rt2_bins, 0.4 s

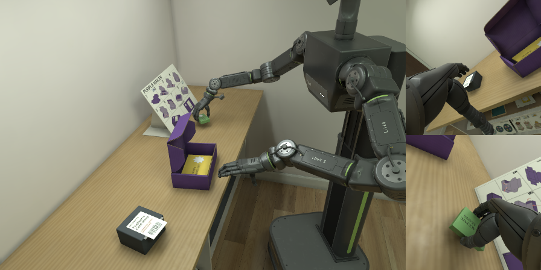R 536 -451 846, 1 0 -100, 92 39 1, 50, tips 13 7 105, 17 70 106, 4 70 105, -11 70 102, -23 67 91. L 472 224 962, 41 -7 -91, -89 16 -42, 81, tips 12 26 94, 17 -104 95, 3 -105 96, -10 -105 93, -25 -101 75. Base. Camera 616 988 1629, -4 -85 -53, -99 9 -7

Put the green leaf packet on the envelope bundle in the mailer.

0 106 183 157 132 96 110 143 128 128 128 128 128 128 128 128 128 128 128 128 128 128 128 128 128 128 128 128 128 0 128 128 128 128 128 128 128 128 128 128 128 128 128 128 128 128 128 128
